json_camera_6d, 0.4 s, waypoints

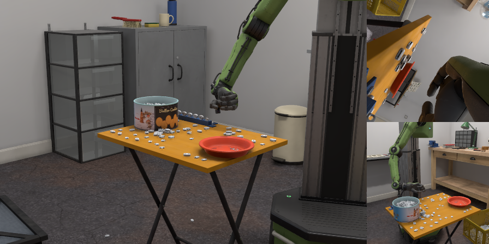R 123 -51 1710, -60 26 -76, 80 13 -58, 3, tips 18 34 106, 19 60 107, 7 43 74, -10 40 66. Base. Camera 444, 1 -97 -24
{"arm": {"position": [0.123, -0.051, 1.710], "rotation": [0.051, 0.957, 0.285, 0.802, 0.131, -0.583], "gripper": 0.003, "thumb": [0.018, 0.034, 0.106], "index": [0.019, 0.060, 0.107], "middle": [0.007, 0.043, 0.074], "ring": [-0.010, 0.040, 0.066]}, "base": [0.000, 0.000, 0.000]}

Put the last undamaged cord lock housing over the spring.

{"arm": {"position": [0.115, -0.039, 1.699], "rotation": [0.174, 0.932, 0.319, 0.775, 0.070, -0.628], "gripper": 0.012, "thumb": [0.018, 0.026, 0.107], "index": [0.018, 0.068, 0.107], "middle": [0.007, 0.043, 0.073], "ring": [-0.010, 0.040, 0.066]}, "base": [0.000, 0.000, -0.001]}
